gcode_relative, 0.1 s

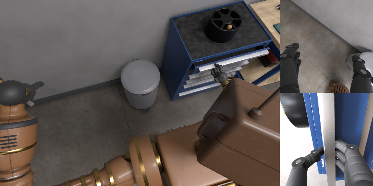R 559 -491 923, 100 0 -5, -5 0 -100, 3, tips 0 -12 143, 23 9 145, 0 9 144, -23 9 144. L 447 623 1385, 40 41 -82, 60 -79 -11, 126, tips 0 76 145, 23 -74 147, 0 -74 147, -23 -74 147. Camera 101 205 1975, 36 -7 -93, -27 -96 -3

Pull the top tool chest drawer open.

T1 G91 G1 X-20.4 Y0.2 Z-0.3 A0.0 B0.0 C0.0 S0.0
T2 G91 G1 X-0.2 Y0.2 Z0.0
